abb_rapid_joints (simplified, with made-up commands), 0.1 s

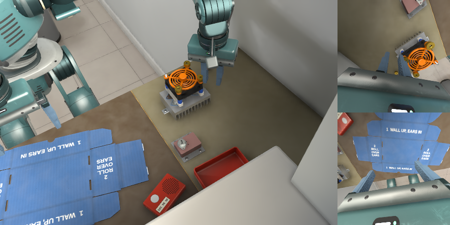R joints 102 13 -84 92 -78 98 -99, 417 13 988, 0 0 -100, 0 -100 0, 110. L joints 80 77 -74 93 88 -96 -33, 433 461 900, 1 0 -100, -76 -65 0, 25. Torso joints 312. Base. Camera 872 147 1459, -57 23 -79, 49 86 -10
T_ROB_R: MoveAbsJ [101.7,12.5,-84.2,92.0,-78.2,97.8,-99.0], v10, fine, tool0;
T_ROB_R: g_MoveTo 110.0;
T_ROB_L: MoveAbsJ [79.8,76.7,-74.1,93.4,88.0,-95.6,-33.2], v10, fine, tool0;
T_ROB_L: g_MoveTo 24.7;
Set_torso [312.3];
Set_base [0.0,0.0,0.0];

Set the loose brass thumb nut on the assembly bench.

T_ROB_L: MoveAbsJ [79.2,79.4,-73.8,94.5,88.5,-95.3,-34.7], v150, fine, tool0;
